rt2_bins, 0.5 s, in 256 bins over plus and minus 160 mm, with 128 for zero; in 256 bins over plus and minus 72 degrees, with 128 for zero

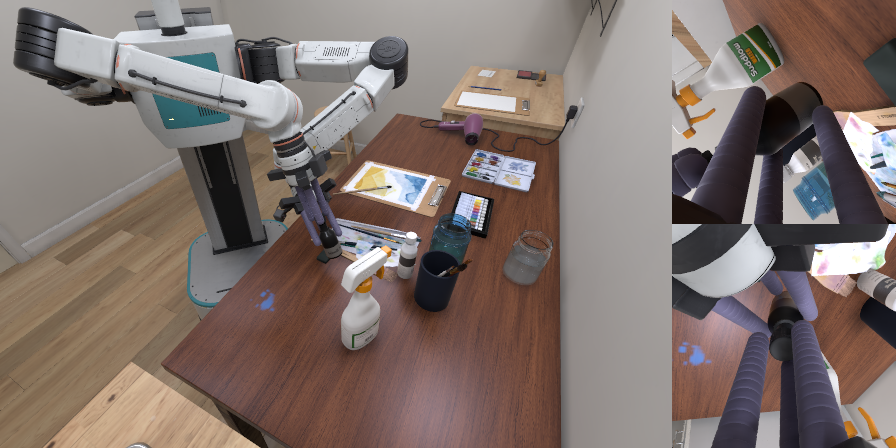R 608 249 157, 25 23 -94, -42 90 10, 24. L 619 265 90, 89 15 -42, -44 18 -88, 45. Camera 1165 123 614, -73 22 -65, 30 95 -2

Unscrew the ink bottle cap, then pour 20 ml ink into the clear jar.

0 128 128 128 128 128 128 226 128 128 128 128 128 128 178
